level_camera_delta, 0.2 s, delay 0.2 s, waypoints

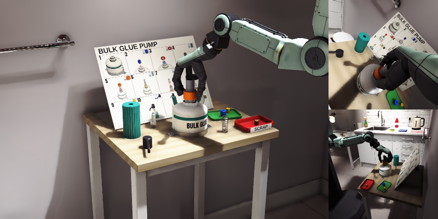R 82 465 1466, 0 100 0, -80 0 59, 49, tips 19 22 149, 31 90 150, 8 90 150, -13 48 79. Camera 607, 0 34 94, 100 1 0

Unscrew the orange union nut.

R500500500501550500500t500500500i500500500m500500500r500500501
